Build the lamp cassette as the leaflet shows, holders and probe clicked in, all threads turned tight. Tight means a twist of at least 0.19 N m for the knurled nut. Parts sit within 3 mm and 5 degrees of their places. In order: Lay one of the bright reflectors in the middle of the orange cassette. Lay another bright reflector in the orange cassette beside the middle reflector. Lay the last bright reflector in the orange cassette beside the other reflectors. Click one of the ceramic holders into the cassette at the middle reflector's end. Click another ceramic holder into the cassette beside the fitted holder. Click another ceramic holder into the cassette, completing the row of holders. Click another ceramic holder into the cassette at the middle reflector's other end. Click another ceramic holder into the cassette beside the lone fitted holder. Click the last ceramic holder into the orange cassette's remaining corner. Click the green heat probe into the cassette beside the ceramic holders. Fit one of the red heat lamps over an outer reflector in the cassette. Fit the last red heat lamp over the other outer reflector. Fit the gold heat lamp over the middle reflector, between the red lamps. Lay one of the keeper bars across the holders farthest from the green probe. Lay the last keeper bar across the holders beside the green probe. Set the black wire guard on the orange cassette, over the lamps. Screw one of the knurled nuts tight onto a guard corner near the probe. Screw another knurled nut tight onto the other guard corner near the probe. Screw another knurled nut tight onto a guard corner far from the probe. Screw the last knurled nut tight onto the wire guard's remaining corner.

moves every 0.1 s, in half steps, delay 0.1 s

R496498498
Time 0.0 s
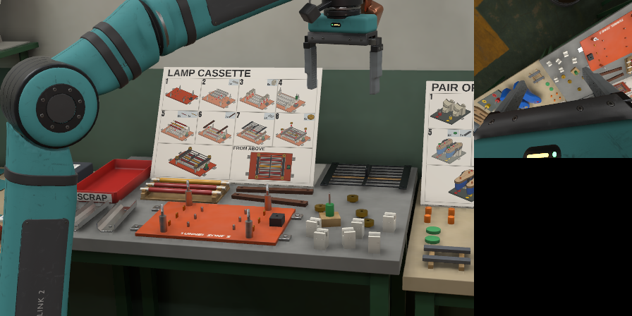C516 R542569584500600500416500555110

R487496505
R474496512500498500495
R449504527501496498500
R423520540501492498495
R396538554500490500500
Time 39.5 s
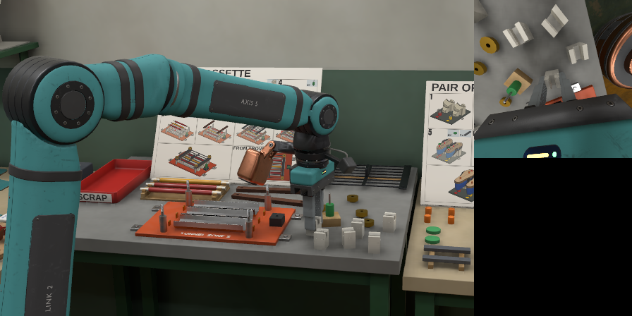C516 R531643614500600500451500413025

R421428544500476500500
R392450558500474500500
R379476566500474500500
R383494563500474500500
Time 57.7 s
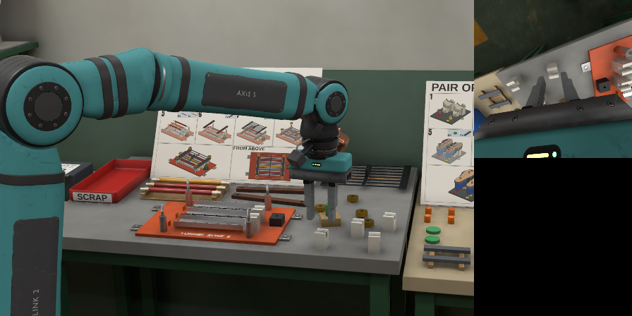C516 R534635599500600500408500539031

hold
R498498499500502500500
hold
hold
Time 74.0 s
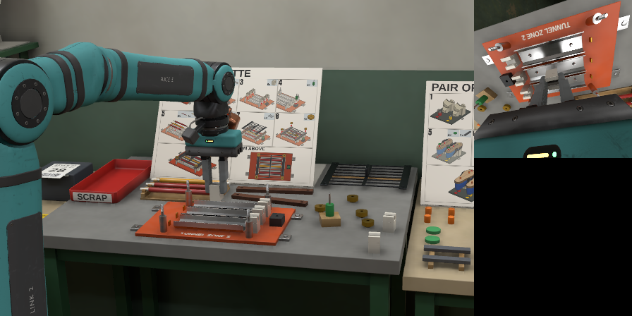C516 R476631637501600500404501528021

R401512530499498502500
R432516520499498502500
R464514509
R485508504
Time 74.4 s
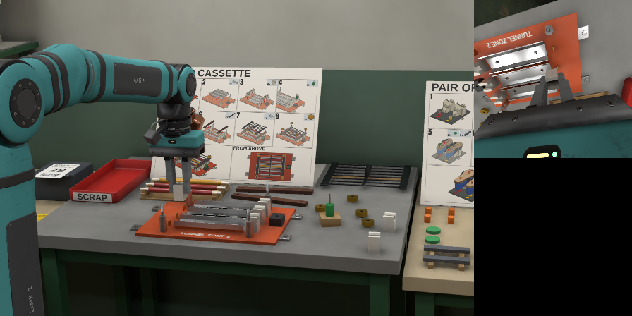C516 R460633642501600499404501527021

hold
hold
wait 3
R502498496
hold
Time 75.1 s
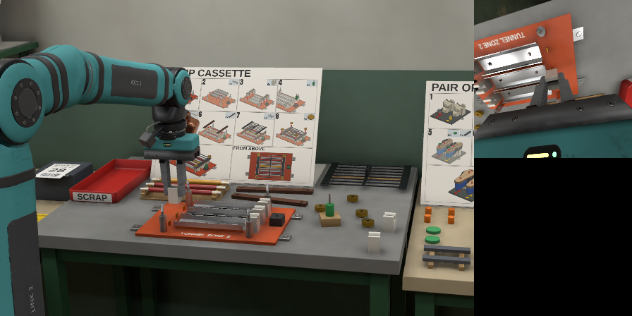C516 R459634642500600500404500527021

hold
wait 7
R499510497
R501524498
R501532498
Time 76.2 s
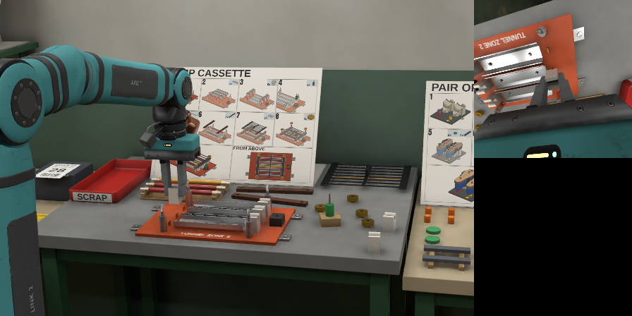C516 R459635642500600500404500527021

R501532498
R499522497
R498514499
R498508499
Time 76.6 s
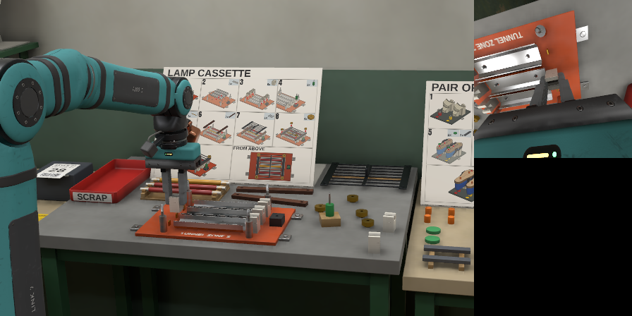C516 R459640642500600499404500527021

R498506499
R499504497
hold
hold
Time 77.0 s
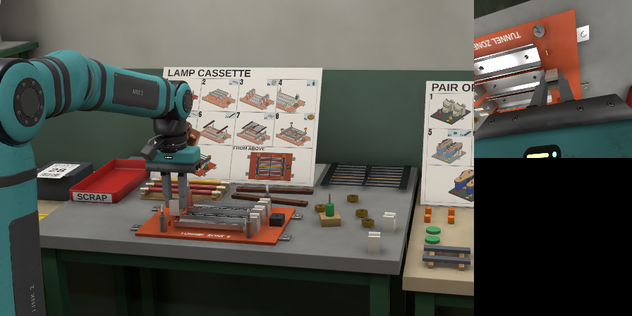C516 R459641642500600499404500527021

hold
R501506498
R501514498
R501522498
R501524498
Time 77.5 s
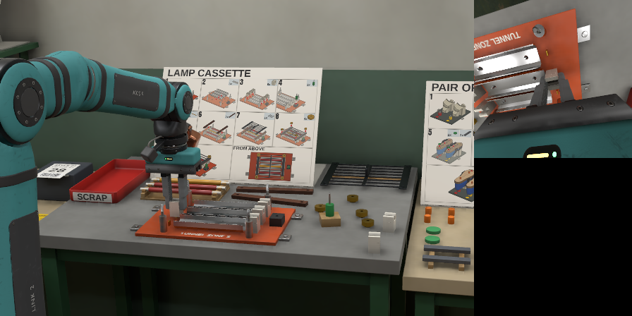C516 R459642642500600500404500527021

R499522497
R498516499
R498504499
R499496497500500500500
R499494497
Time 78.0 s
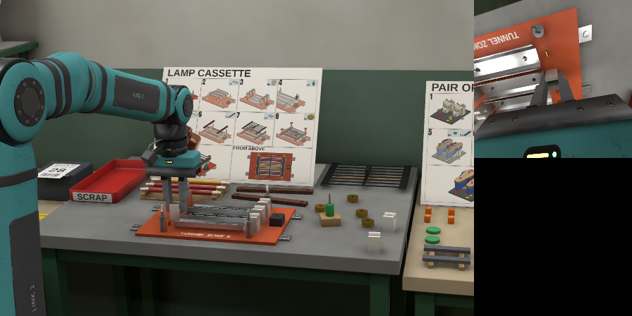C516 R459643642500600500404500527021

hold
hold
R501494498500500500510
R501494498500500500507
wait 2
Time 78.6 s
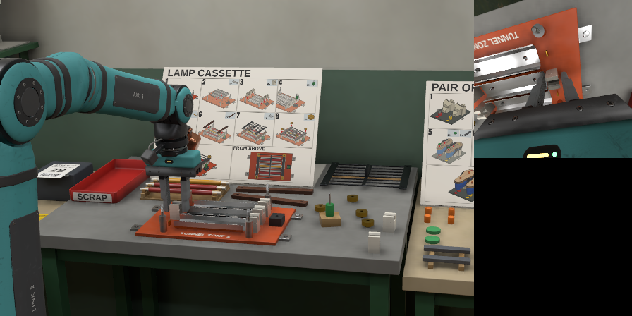C516 R459643642500600500404500527028

R498498499
hold
hold
hold
R501476498
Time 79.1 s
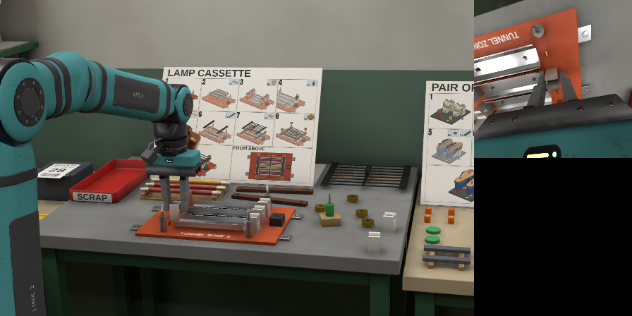C516 R459643642500600500404500527028

R500452496
R497422488
R493408472500498500500
R491420449
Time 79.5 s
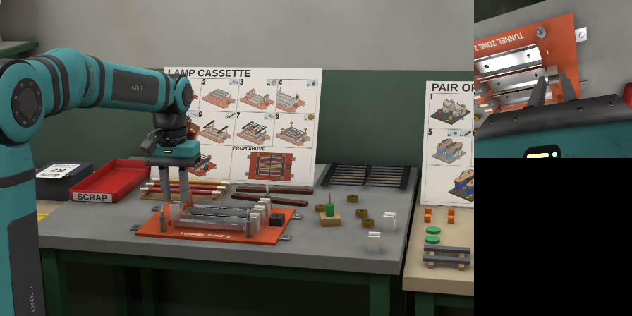C516 R459636642500600500404500527028

R497446428
R529472412500498500500
R570488407
R614496413500498500500
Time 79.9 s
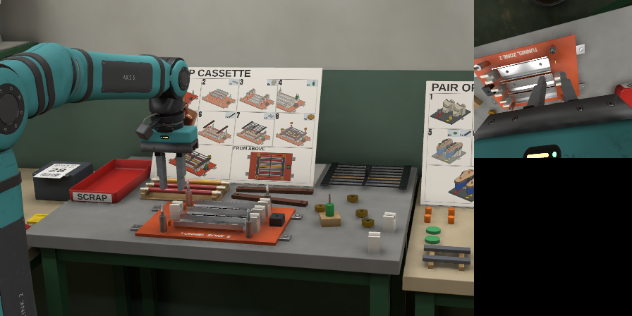C516 R462627629500600500403500525028

R642498422500496500503
R658498430
R667498436
R668498437499496497500
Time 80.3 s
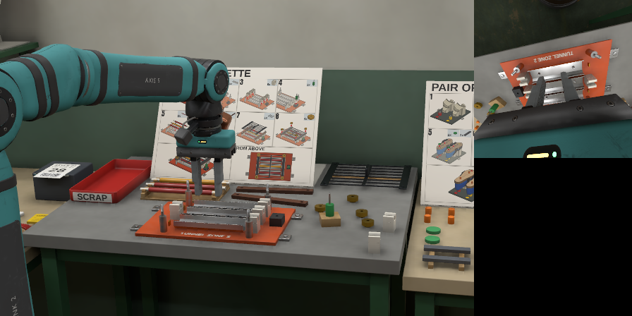C516 R485627618499600501403499524031

R669498440
R670498438499496497500
R671498441
R671498441498496499500
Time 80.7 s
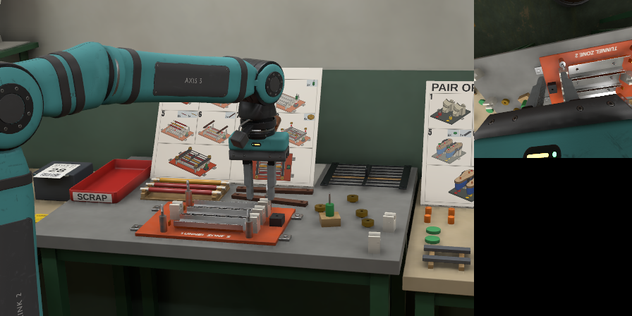C516 R511627608500600501402499522031

R671498441
R671500441498496499500
R669502440499496497500
R658514445
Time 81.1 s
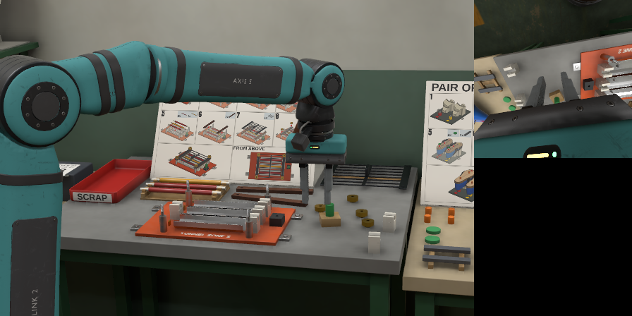C516 R538627599499600500402499520031

R639526452499496497500
R600540464
R562544477
R529534490
